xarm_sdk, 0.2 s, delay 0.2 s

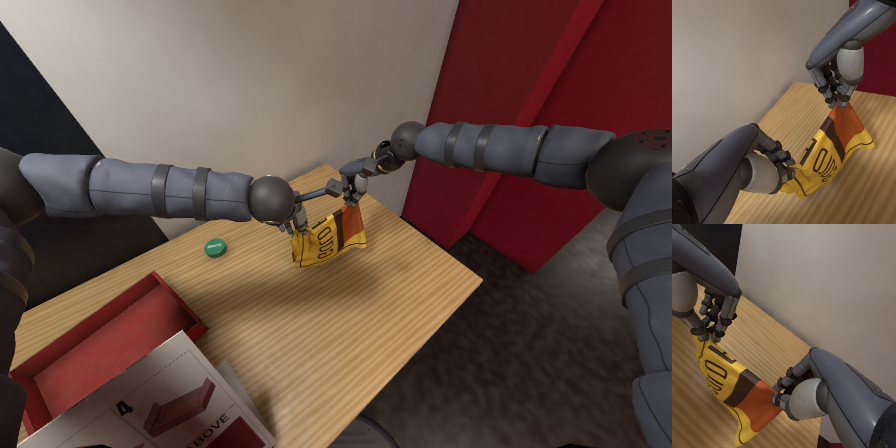R 622 -38 964, -12 9 -99, 67 74 -1, 0, tips 17 37 125, 22 51 126, 3 50 124, -13 47 122, -27 49 109. L 530 79 965, 1 -14 -99, -98 -22 2, 0, tips 17 -40 125, 23 -54 127, 5 -51 125, -13 -47 122, -28 -49 109. Base. Head 0 49. Camera 129 0 1438, 66 0 -75, 0 -100 0
right.set_servo_cartesian([622.1, -38.5, 964.5, -179.2, -8.4, 137.7])
right.set_gripper_position(0)
right.move_thumb(16.8, 36.7, 125.0)
right.move_index(22.0, 51.2, 125.9)
right.move_middle(3.0, 50.1, 124.4)
right.move_ring(-12.8, 47.1, 121.7)
right.move_little(-27.1, 49.1, 109.4)
left.set_servo_cartesian([529.8, 78.6, 964.9, 179.0, -8.3, -77.1])
left.set_gripper_position(0)
left.move_thumb(16.8, -40.0, 124.7)
left.move_index(23.1, -53.7, 126.5)
left.move_middle(5.2, -51.3, 125.4)
left.move_ring(-12.9, -47.0, 121.7)
left.move_little(-27.9, -49.2, 109.5)
base.move(0.0, 0.0, 0.0)
head.move(-0.1, 48.8)

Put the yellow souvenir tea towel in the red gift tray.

right.set_servo_cartesian([594.9, -25.7, 984.0, -176.9, -8.5, 127.2])
right.move_thumb(20.0, 73.6, 106.8)
right.move_index(18.7, 29.8, 115.9)
right.move_middle(4.9, 42.1, 120.7)
right.move_ring(-12.7, 46.9, 121.7)
right.move_little(-27.0, 49.0, 109.4)
left.set_servo_cartesian([524.8, 105.9, 983.5, 177.5, -9.3, -87.1])
left.move_thumb(20.2, -75.8, 105.8)
left.move_index(18.8, -32.1, 116.0)
left.move_middle(5.0, -41.8, 119.7)
left.move_ring(-12.9, -46.9, 121.7)
left.move_little(-27.8, -49.1, 109.5)
head.move(-0.1, 49.0)
